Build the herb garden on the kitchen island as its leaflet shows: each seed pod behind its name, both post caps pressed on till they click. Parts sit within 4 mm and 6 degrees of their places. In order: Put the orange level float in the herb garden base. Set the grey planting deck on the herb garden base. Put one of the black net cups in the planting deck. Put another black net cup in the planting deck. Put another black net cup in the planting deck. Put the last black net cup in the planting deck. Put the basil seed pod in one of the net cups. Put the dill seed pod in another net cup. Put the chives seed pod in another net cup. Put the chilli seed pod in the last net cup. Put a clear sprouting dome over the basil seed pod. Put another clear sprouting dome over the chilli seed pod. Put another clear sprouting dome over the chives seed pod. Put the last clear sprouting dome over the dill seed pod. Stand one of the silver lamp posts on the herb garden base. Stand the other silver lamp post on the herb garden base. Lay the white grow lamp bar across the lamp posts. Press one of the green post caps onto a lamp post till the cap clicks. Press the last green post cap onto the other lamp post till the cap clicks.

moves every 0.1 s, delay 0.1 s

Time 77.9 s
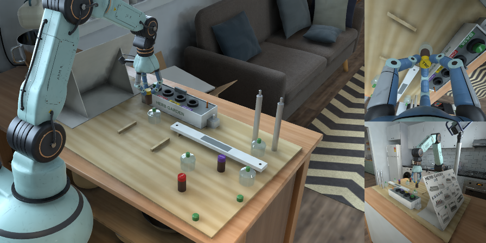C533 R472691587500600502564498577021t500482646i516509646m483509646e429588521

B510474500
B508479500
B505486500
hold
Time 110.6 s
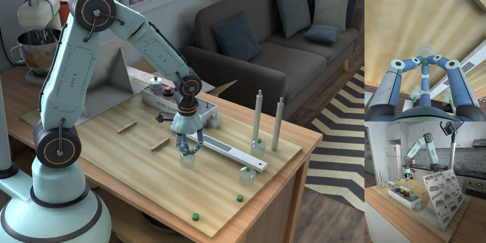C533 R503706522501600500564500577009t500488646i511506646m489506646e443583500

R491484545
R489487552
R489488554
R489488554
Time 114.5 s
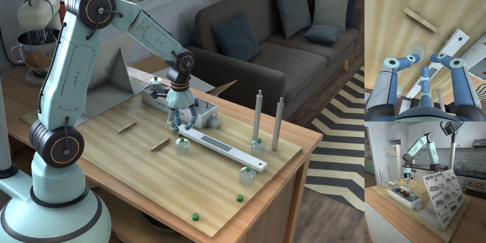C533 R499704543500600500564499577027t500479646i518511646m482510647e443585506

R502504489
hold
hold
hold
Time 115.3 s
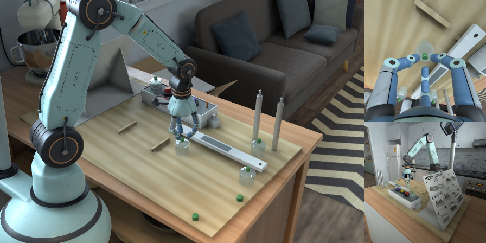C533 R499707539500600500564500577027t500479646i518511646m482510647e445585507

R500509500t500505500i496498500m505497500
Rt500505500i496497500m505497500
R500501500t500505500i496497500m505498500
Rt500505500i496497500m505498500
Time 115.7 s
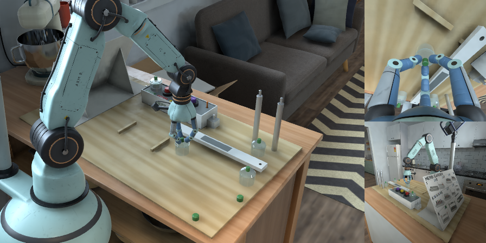C533 R499710539500600500565500576014t500485647i514508647m487507647e446586507

Rt500503500i496498500m505497500
Rt500502499i497499499m504498498
Rt500505497i493496496m508496495
Rt500509495i489494493m511494492
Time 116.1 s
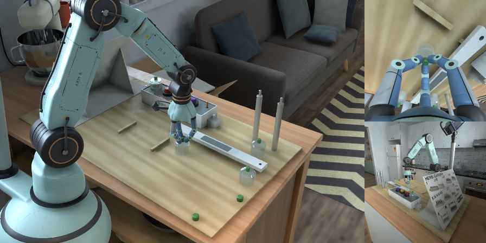C533 R499710539500600500565500576010t500487647i512507647m489506647e446586507

Rm511494493
R500499501
R499489503
R498479509
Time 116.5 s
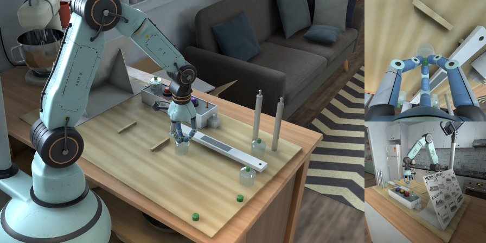C533 R499709540500600500565500576009t500488646i511506646m490506646e445586507

R496476524
R493478538
R491483546
R491487549
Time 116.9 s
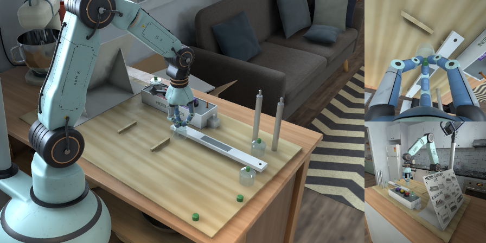C533 R496699555500600499565500576009t500488646i511506646m490506646e442585509

R491488550501500500500
R491488549
R490488550
R490488550
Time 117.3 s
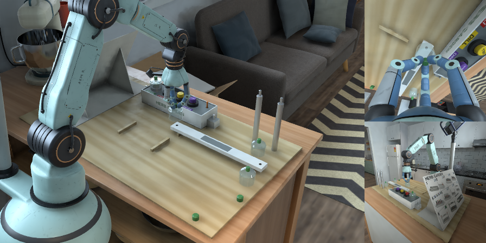C533 R492694576500600499565500576009t500488646i511506646m490506646e443589518

R491488549
R491489549
R491489549
R491489549501500500500
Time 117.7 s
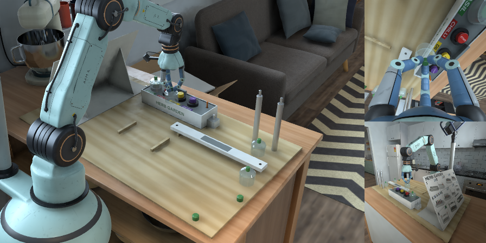C533 R488689598500600499565500576009t500488646i511506646m490506646e444596529

R491493549
R491499546
R494509533
R497516517
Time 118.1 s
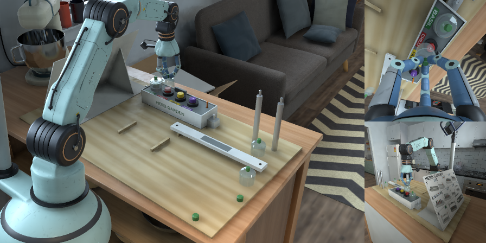C533 R484689617500600499565500576009t500488646i511506646m490506646e446606541

R499512506
hold
Ri490494494m510493494
R500500500501500500500
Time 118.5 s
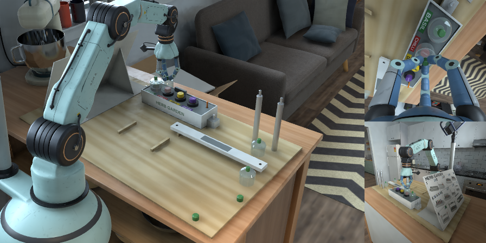C533 R484692618500600500565500576009t500488646i511506646m490506646e446607543

hold
hold
R500503499500500499500
R501507499
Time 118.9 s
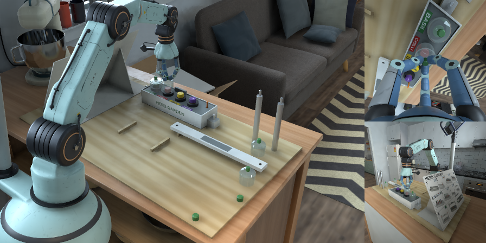C533 R484692618501600501565499576009t500488646i511506646m490505646e446607542

R500508500
R500508500
R500508500
R501509500i490494494m509494495
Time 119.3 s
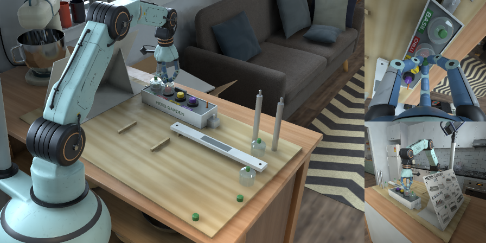C533 R484695618501600501565498576009t500487646i512506646m490505646e446607543

R501506500
hold
hold
hold
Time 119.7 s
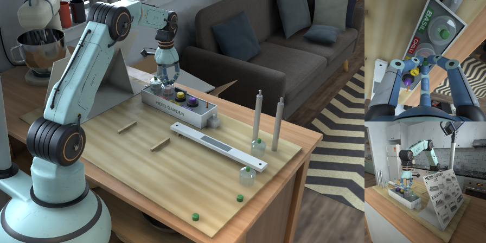C533 R484697618501600501565499576009t500487646i512506646m490505646e446608543

Rt500507497i493495496m507496497
Rt500502499i497498499m502498499
Rt500499500i501501500m499500500
Rt500497500i503502500m497501500
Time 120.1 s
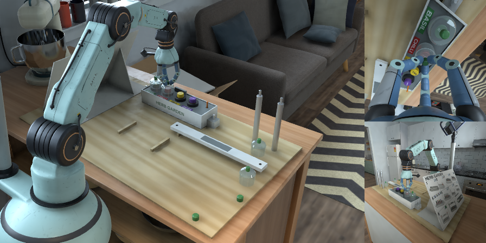C533 R484697618501600501565499576011t500486647i512506646m489506647e446608543

Rt500495500i504503500m496503500
Rt500494500i505503500m494504500
Rt500496500i503502500m496503500
hold
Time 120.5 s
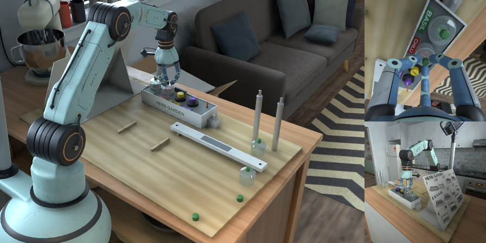C533 R484697618501600501565499576022t500481647i517509646m484509647e446608543

R500498500t500498500i502501500m498502500
R502489496
R505480491
R511482480500502500500
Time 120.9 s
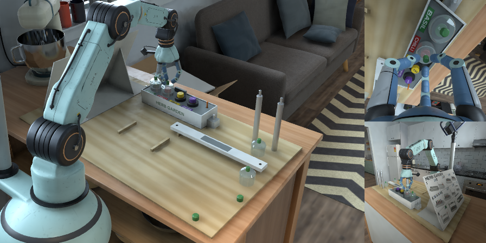C533 R485692616501600501565498576026t500479647i518510646m482511647e446606541

R518490470500506500500m499500500
R523496462500510500500
R525500458499513500500
R527502456499513500500
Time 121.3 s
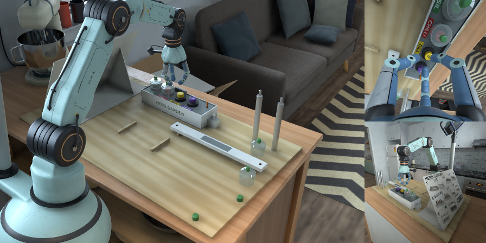C533 R495690601501600501575498566027t500479647i518510646m481511647e448599532

R527503454499511501500
R528503453500511501500
R528503453500511500500
R528503453499511500500
